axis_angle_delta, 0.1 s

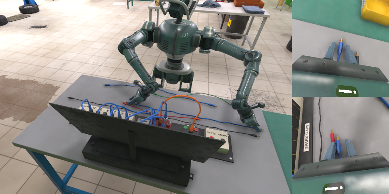R 489 -215 19, 1 -72 -69, -100 -3 1, 32. L 500 566 16, 0 71 -70, 100 0 1, 32. Base. Camera 1279 110 779, -73 -20 -65, -27 96 1

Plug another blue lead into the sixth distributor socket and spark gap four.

right position: 0.0 0.0 -0.5; rotation: 0.48 0.86 0.18 0.4; gripper: 3.2
left position: 0.0 0.0 -0.4; rotation: -1.00 0.00 -0.02 0.4
base: 0.0 0.0 0.0
